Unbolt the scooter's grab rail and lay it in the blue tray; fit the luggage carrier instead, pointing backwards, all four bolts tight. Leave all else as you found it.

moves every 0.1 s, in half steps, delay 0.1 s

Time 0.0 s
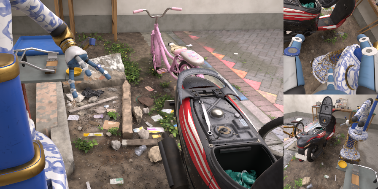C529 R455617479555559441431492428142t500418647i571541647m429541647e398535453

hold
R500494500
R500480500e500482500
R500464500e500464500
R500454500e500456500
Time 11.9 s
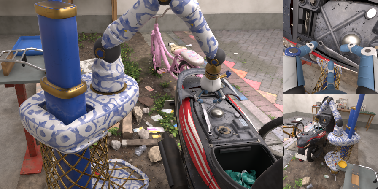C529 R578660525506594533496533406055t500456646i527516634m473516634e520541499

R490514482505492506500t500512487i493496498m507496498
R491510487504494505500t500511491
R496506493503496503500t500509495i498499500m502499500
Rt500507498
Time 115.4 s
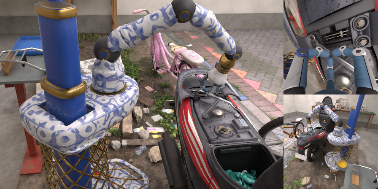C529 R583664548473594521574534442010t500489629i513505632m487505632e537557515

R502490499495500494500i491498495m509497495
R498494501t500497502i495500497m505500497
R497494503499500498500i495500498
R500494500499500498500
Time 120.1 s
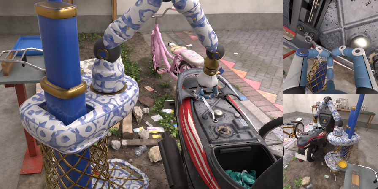C529 R574661531497598521516521404010t500488629i513505633m487505632e522540512

R500508500497500500500
R500504500490500498500
R498500501487500498500
R500498500490500498500
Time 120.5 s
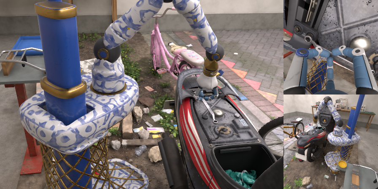C529 R574662530498599515516515403010t500488629i513505633m487505632e522540515

R500498500
hold
hold
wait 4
R503500500
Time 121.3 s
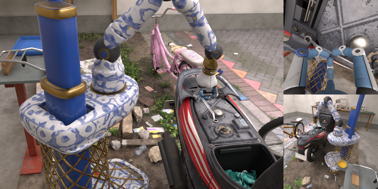C529 R574662530498599514516514402010t500488629i513505633m487505632e522539516

R504500502
R503500503
R501498504
R500498503
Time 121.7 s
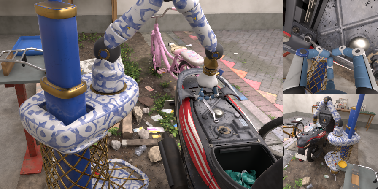C529 R575662531498599514516514402010t500488629i513505633m487505632e523540516

R500500503
R498500504
R498500504498498501500
R501500504497496500500
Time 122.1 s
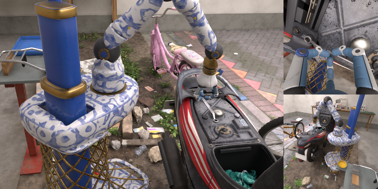C529 R574662532498599514517514402010t500488629i512505633m487505632e523540517

R504498505497494500500
R504498505494494500500
R503498503493494498500
R498500501492502497500
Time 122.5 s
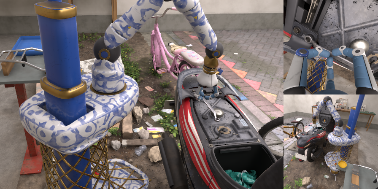C529 R575662532498599510521511403011t500488629i512505633m487506633e523540519

R494500500492510497500
R490500498492514499500
R493500498493512501500
R499500498494502500500
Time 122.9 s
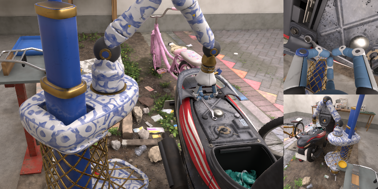C529 R574662532499600505513505401011t500488629i512505633m487505633e522539523

R504500499499492498500
R506500498503492500500
R503500495504498502500
R500500494503500500500
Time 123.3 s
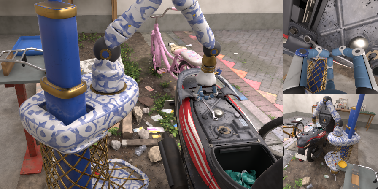C529 R574663532499600506517506402011t500488629i512504633m487505633e522539522

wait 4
R502498496
hold
hold
R500498500
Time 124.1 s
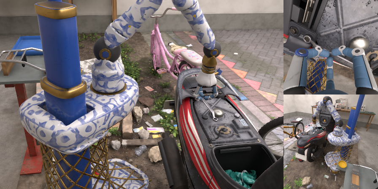C529 R574663532499600507517507402011t500488629i512504633m487505633e522539521

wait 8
R500500500t500498502i496501497m504501497
Rt500495503i501503499m500503499
Rt500491503i505506499m496505500
Rt500491503i506506500m495506500
Rt500493502i506505500m495505500
Rt500497501i503502500m497502500
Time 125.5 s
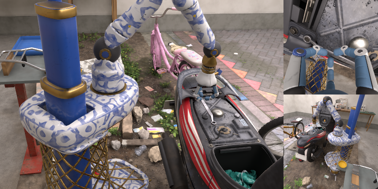C529 R575663532499600507517507402024t500480632i517510632m483510632e522539522

hold
hold
R500496500
R500490497t500501500
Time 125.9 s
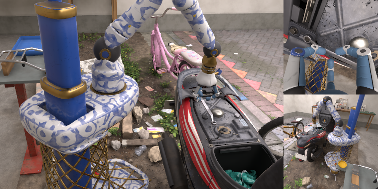C529 R575662532499600507517507402029t500477633i519511632m481511633e522539522

R501484492
R501478486
R502478469501498502500
R504482446501496502500
